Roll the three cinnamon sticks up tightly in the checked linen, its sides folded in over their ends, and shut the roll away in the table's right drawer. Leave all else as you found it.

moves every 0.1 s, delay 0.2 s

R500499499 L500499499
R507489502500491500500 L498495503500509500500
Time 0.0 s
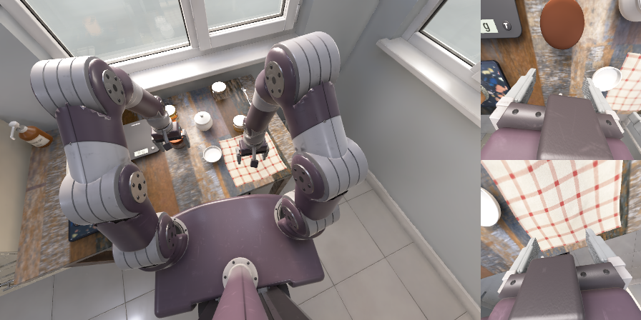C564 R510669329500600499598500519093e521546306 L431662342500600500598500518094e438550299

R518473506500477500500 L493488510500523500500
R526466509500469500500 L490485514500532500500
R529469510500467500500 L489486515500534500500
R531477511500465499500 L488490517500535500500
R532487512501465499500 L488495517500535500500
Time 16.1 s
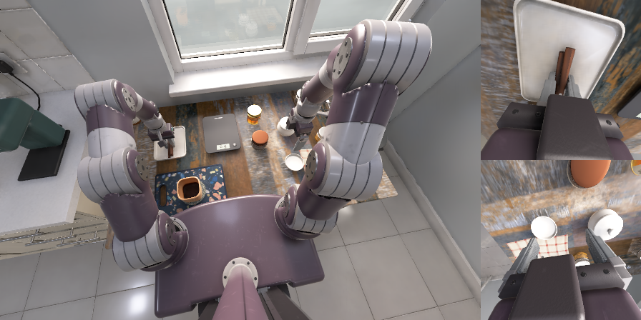C564 R551653346500600500482500598093e545540303 L414684357501600499598499520023e427573315

R458500476500479500486 L516455495500500500500
R459501476500480501500 L520454495
R458501477499480501487 L521458494500502500500
R457501477499479501500 L523467494500512500500
R458501476499479501486 L525478493499523499500
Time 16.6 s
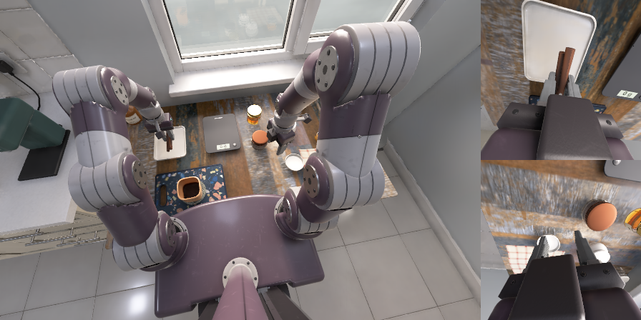C564 R531654334501600500449500586052e536538296 L420665356500600500598499520023e432559307

R458501476500480501500 L526489493499532499500
R461500478500481501500 L527496493500536500500
R475500485499488501500 L528499492500537500500
L528499492500537500500
L528500492499537499500
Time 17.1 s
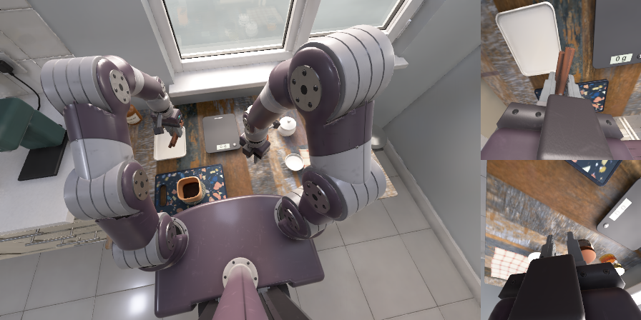C564 R509654322502600500421501562025e526537291 L434655352500600500597500476023e440551301

L528499493500538499500
L527499492500537499500
L526499492500537500500
L527499492500537500500
R500499499 L527499492500537499500
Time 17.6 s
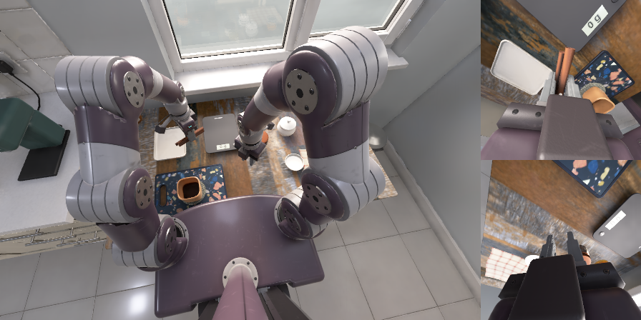C564 R507655321501600499419501559025e525537291 L448655349500600499558499418023e448549299

L527499493500537499500
L525499493500535500500
L515499495500522500500
L505499498
hold
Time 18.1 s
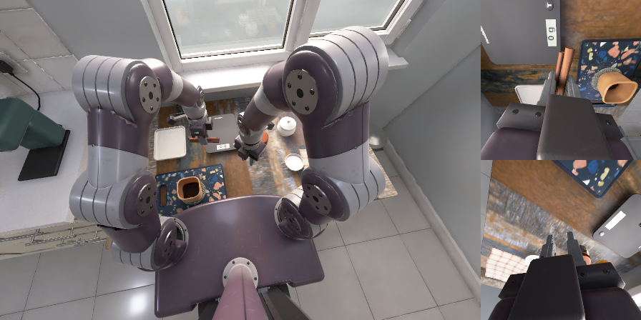C564 R507655321501600499419501559025e525537291 L464655345499600499487499401023e456548297

hold
hold
hold
hold
R500498498
hold
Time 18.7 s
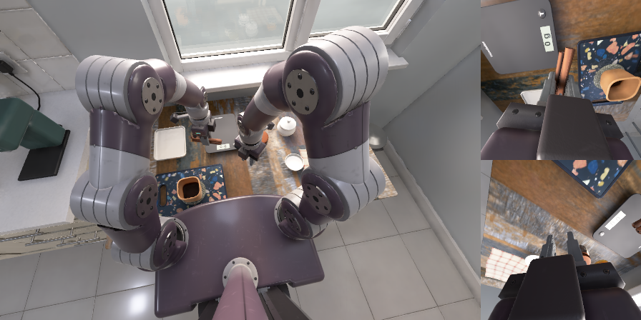C564 R507655321501600499419501559025e525537291 L464655345499600499485499401023e456548297

R500499499
hold
hold
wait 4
B500499500
B498494500
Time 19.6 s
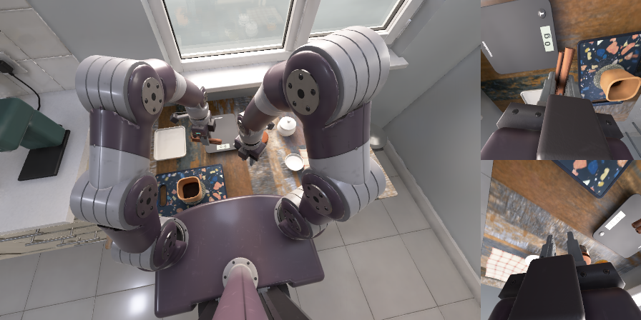C564 R507654321501600499419501559025e525537290 L464655345499600499485499401023e456548297

B495487500
B492479500
B489471499
B487463499
B485457500
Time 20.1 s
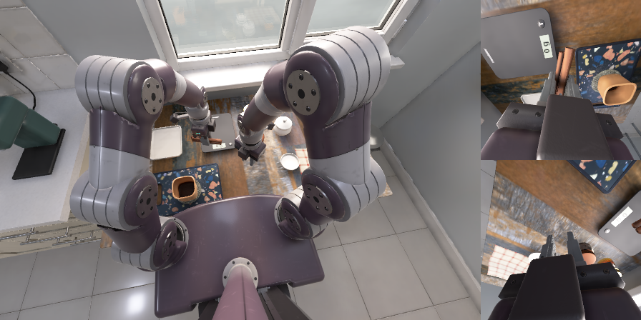C564 R507654321501600499419501559025e527537290 L465655345500600499485499401023e457548297

B483451500
B480446499
B479442499
B478439499
B477436499
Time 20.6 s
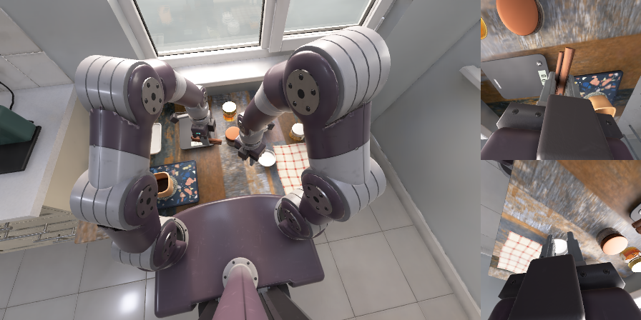C564 R507654321501600499419501559025e526537290 L464655345500600499485499401023e456548297

B476434499
B476434499
B476434499
B477436499
B478438500
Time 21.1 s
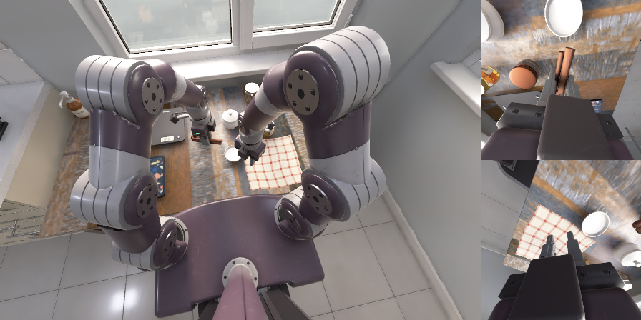C564 R507654321501600499419501559025e522537291 L464654345499600499485499401023e452548297

B479441500
B480445499
B482450499
B484455499
B486462500
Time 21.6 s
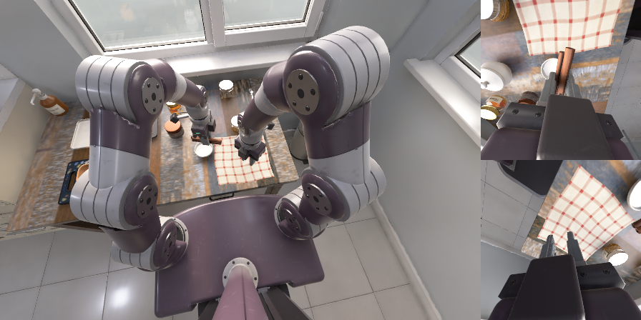C564 R506654321501600499419501559025e522537291 L464654345499600499485499401023e452548297

B488469500
B491476500
B495484499
B498492500
hold
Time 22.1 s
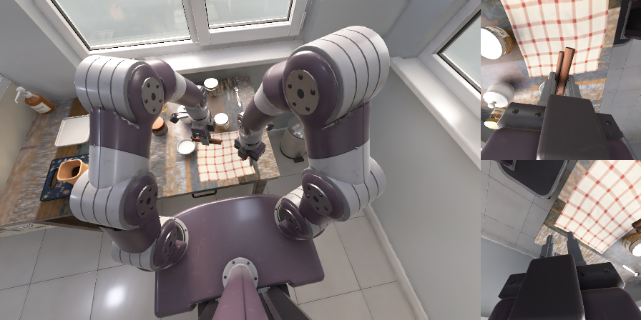C563 R506654321501600499419501559025e524537291 L464654345499600499485499401023e454548297

hold
hold
hold
hold
hold
